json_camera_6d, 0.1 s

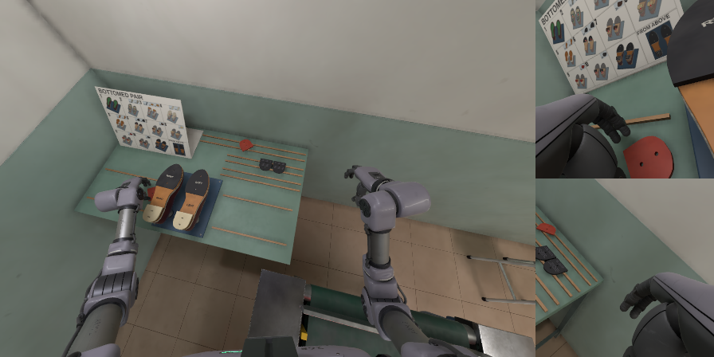R 299 30 635, 0 39 92, -4 -92 39, 71, tips 15 4 125, 24 89 125, 5 89 125, -11 40 66, -27 38 59. L -576 60 854, 0 40 92, 33 87 -37, 59, tips 15 -10 124, 24 -83 125, 5 -84 125, -11 -40 66, -27 -37 60. Base. Camera 1652, 0 -39 -92
{"right": {"position": [0.299, 0.030, 0.635], "rotation": [-0.999, 0.033, -0.018, -0.037, -0.918, 0.394], "gripper": 0.071, "thumb": [0.015, 0.004, 0.125], "index": [0.024, 0.089, 0.125], "middle": [0.005, 0.089, 0.125], "ring": [-0.011, 0.040, 0.066], "little": [-0.027, 0.038, 0.059]}, "left": {"position": [-0.576, 0.060, 0.854], "rotation": [0.943, -0.303, 0.135, 0.332, 0.866, -0.374], "gripper": 0.059, "thumb": [0.015, -0.010, 0.124], "index": [0.024, -0.083, 0.125], "middle": [0.005, -0.084, 0.125], "ring": [-0.011, -0.040, 0.066], "little": [-0.027, -0.037, 0.060]}, "base": [0.000, 0.000, 0.000]}

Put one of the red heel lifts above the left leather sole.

{"right": {"position": [0.299, 0.030, 0.635], "rotation": [-0.999, 0.033, -0.018, -0.037, -0.918, 0.394], "gripper": 0.070, "thumb": [0.015, 0.003, 0.125], "index": [0.025, 0.089, 0.125], "middle": [0.005, 0.090, 0.125], "ring": [-0.011, 0.040, 0.066], "little": [-0.027, 0.038, 0.059]}, "left": {"position": [-0.576, 0.064, 0.868], "rotation": [0.943, -0.304, 0.132, 0.332, 0.869, -0.367], "gripper": 0.058, "thumb": [0.015, -0.010, 0.124], "index": [0.024, -0.083, 0.125], "middle": [0.005, -0.084, 0.125], "ring": [-0.011, -0.040, 0.066], "little": [-0.027, -0.037, 0.059]}, "base": [0.000, 0.000, 0.000]}
